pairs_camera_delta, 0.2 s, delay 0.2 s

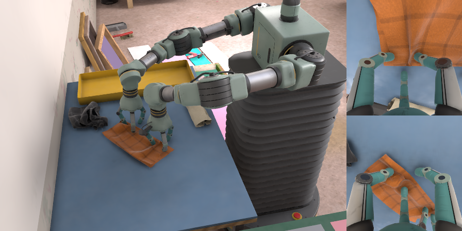R -173 37 1486, -2 81 58, 94 21 -27, 54, tips 0 -35 146, 30 18 146, -30 18 147. L -46 108 1386, 5 78 62, -98 -9 19, 50, tips 0 33 146, 29 -17 146, -29 -17 146. Base. Camera 961, -5 -78 -62

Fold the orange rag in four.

R: position x=-1 y=-3 z=+7 grip=+1 thumb thumb_x=+0 thumb_y=+0 thumb_z=+0 index index_x=+1 index_y=+0 index_z=+0 middle middle_x=+0 middle_y=+0 middle_z=+0 | L: position x=+6 y=+4 z=+1 grip=+1 thumb thumb_x=+0 thumb_y=+0 thumb_z=+0 index index_x=+0 index_y=+0 index_z=+0 middle middle_x=+0 middle_y=+0 middle_z=+0 | base forward=+0 left=+0 turn_left=+0.0
